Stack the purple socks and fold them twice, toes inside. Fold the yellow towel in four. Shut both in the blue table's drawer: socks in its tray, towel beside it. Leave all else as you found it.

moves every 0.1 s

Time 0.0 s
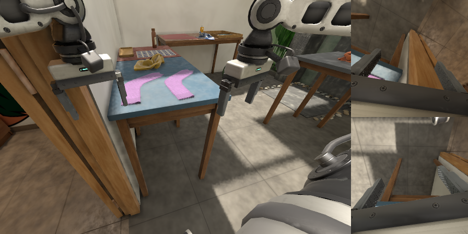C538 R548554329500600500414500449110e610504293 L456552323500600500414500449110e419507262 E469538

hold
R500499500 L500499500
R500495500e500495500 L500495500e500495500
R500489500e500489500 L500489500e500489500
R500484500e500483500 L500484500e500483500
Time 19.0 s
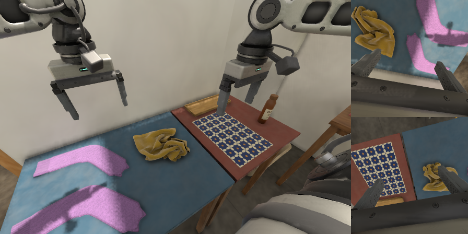C538 R548554329500600500414500449110e610504293 L456552323500600500414500449110e419507262 E469538

E506502
E527510
E558522
E587533
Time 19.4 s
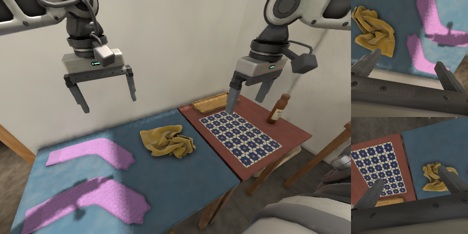C540 R557553325500600500409500457110e616503283 L465551328500600500410500457110e422506270 E474540

E601539
E594536
E567525
hold
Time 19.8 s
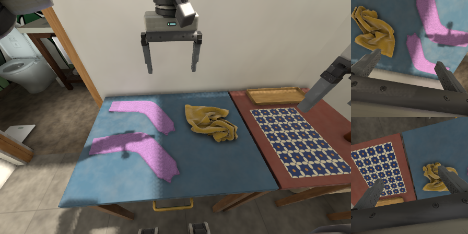C548 R590550299500600500400500496110e628500238 L506548337500600500400500496110e445503300 E497549

hold
hold
hold
hold
hold
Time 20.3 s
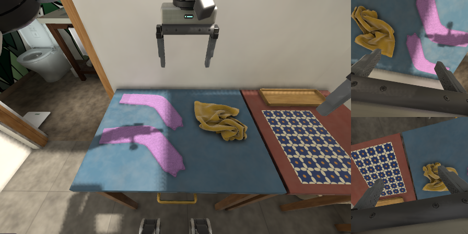C549 R594550294500600500400500501110e629500231 L512547337500600500400500501110e448503304 E500550

L491503500501493500500
L481506501502484499500
L469509503503475499500
L461512503503469499500
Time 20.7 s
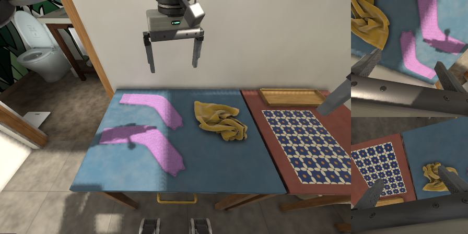C549 R594550294500600500400500501110e629500231 L502550338500600504404501473110e440503303 E500550

L457513503504466499500
L456513503504465499500
L457513503504465499500
L458514504504466498500
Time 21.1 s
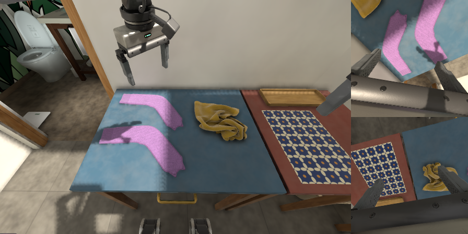C549 R594550294500600500400500501110e629500231 L483556339499600510429506429110e423504299 E500550

L459515507503466497500e469503486
L461517510503466496492
L465520514504466494500
L469524518504467492492
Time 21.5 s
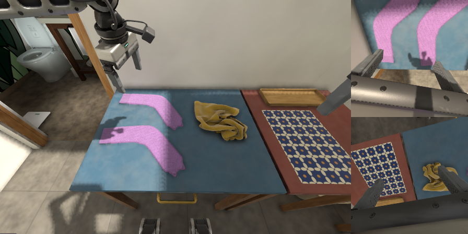C549 R594550294500600500400500501110e628500231 L467564344501599515474515405094e410507294 E500550

L472528523504468490500
L475530527505468488490
L477531529505468487500
L478532530506469487491
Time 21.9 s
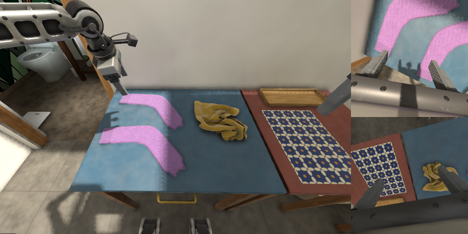C549 R594550294500600500400500501110e629500231 L457577356510597524524521405075e403515291 E500550

L478533531506469486500
L478533531506469486490e495518499
L478532531506468486500
L478532531506468486491
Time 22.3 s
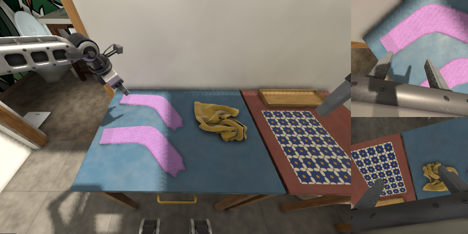C549 R594550294500600500400500501110e629500231 L448590368514592536563519425065e400525290 E500550

L478533531506469486500
L478532531506469487491
L479532531506468487500
L480531530506469487495
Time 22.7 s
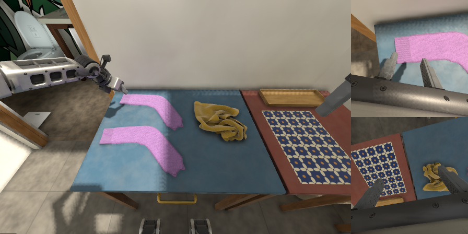C549 R594550294500600500400500501110e629500231 L438605381512586549593508464047e403534292 E500550

L484525525505475489500
L488518518504482492500
L495509510503491496500
L499503503501497499500
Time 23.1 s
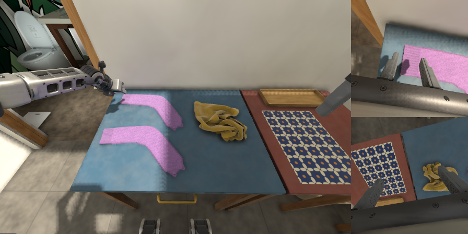C549 R594550294500600500400500501110e629500231 L433613389508582557600497491042e407541294 E500550

hold
L500499500
hold
hold
R500501501
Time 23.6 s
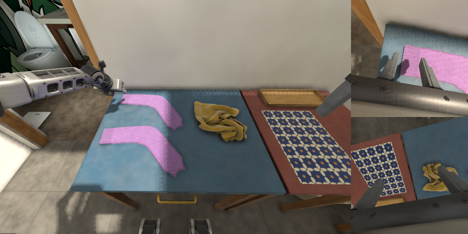C549 R594550294500600500400500501110e629500231 L433613389508582557600497492042e407541294 E500550

R501503503501501501500
R503506507503503501500
R505510510504504502500
R506514514505505502500
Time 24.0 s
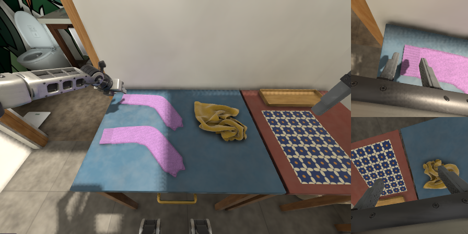C549 R595553297498600503400498504110e630503232 L433613389508582557600497491042e407541294 E500550

R506518517506506503500
R506521520508507503500
R507525523509507504500
R506529525509507504500e506527504
